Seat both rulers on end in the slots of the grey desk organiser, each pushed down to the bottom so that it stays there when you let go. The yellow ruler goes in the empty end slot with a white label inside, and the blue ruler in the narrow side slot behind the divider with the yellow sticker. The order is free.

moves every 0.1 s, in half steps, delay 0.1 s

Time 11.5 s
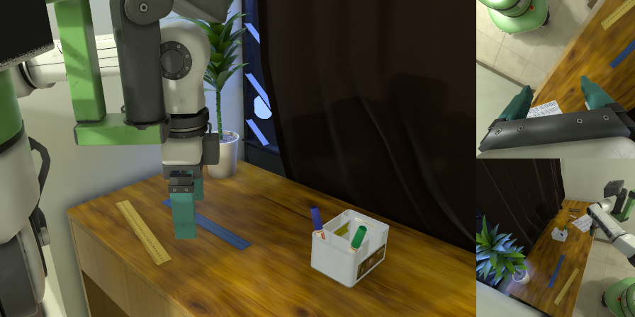C524 R481583387500600500503500600094e400534399

hold
R500494500
R500482500e500484500
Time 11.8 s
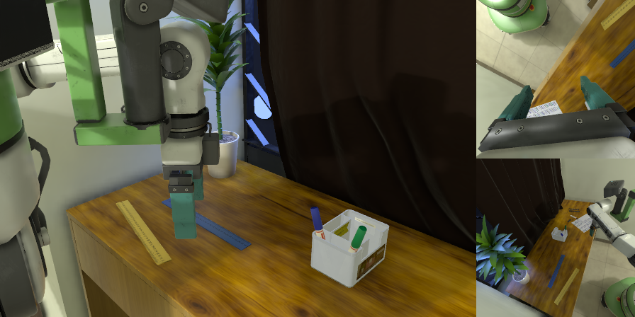C524 R481583387500600500503500600094e400534399

R500468500e500468500
R500456500e500456500
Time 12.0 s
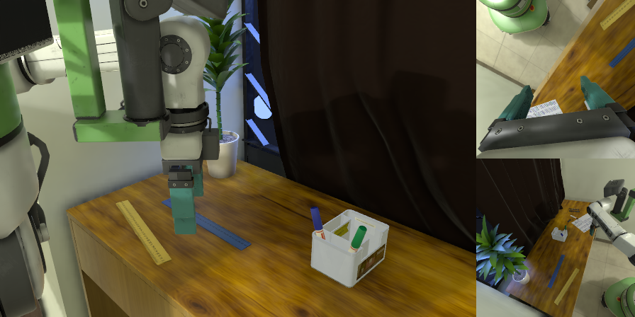C524 R481580387500600500503500600094e400532399

R500448498e500454500
R500450498e500454500
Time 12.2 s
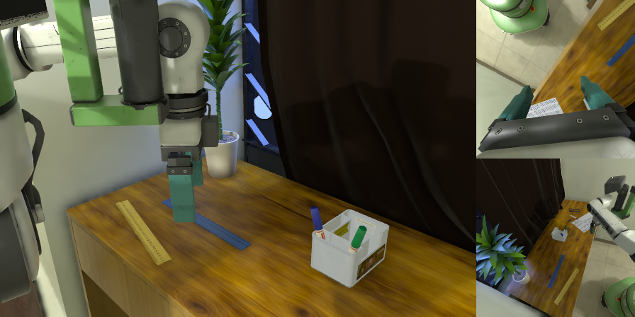C524 R481573387500600500503500600094e400525399

R500456500e500456500
R500458500e500456500
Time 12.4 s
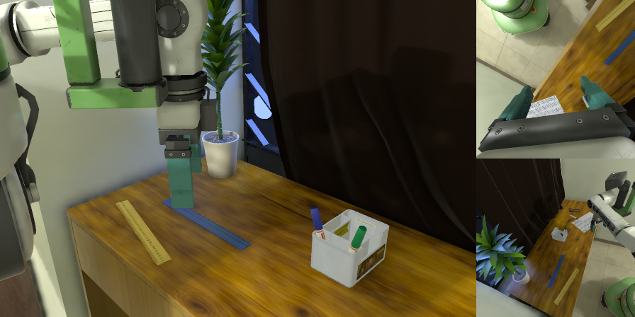C524 R481568387500600500503500600094e400520399

R500456500e500456500
R500456500e500458500
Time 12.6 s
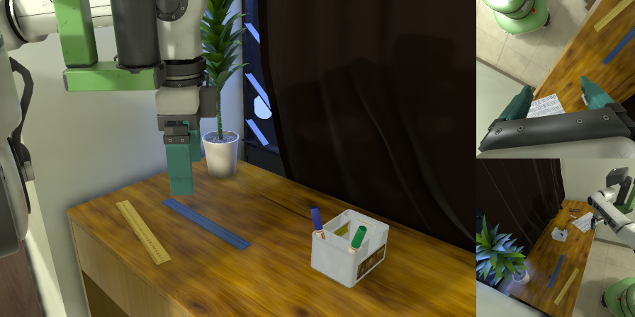C524 R481564387500600500503500600094e400515399

R500462500e500462500
R500472500e500468500
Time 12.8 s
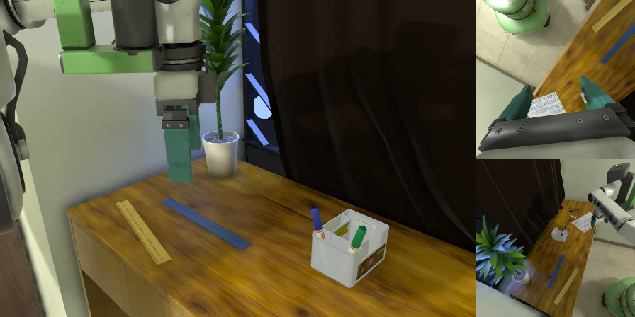C524 R481560387500600500503500600094e400513399

Re498482500
hold
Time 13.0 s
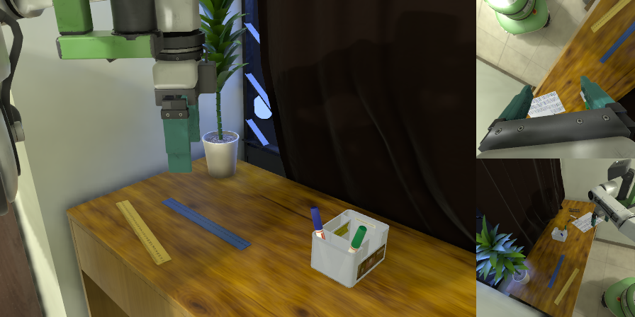C524 R481558387500600500503500600094e400509399

hold
hold
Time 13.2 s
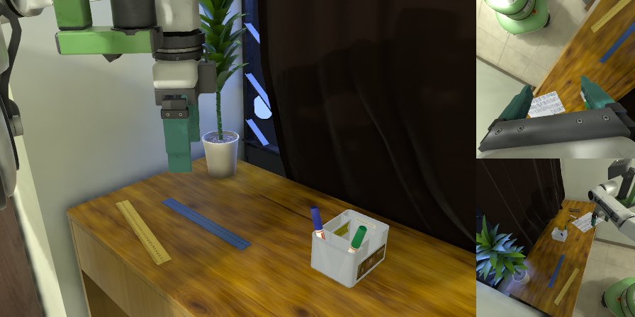C524 R481558387500600500503500600094e400509399

hold
R485502522501504504460
R470510547500510506460
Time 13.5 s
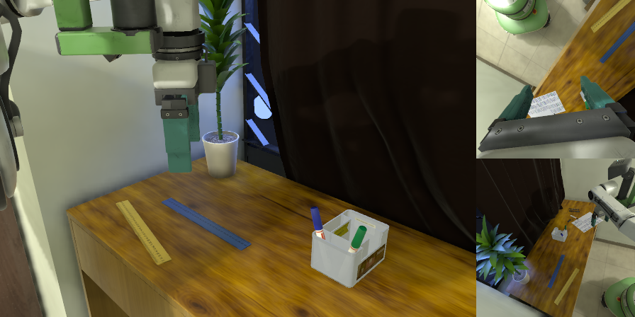C524 R481558387500600500503500600094e400509399

R454524565500516510460
R441540577502522516500e469516485
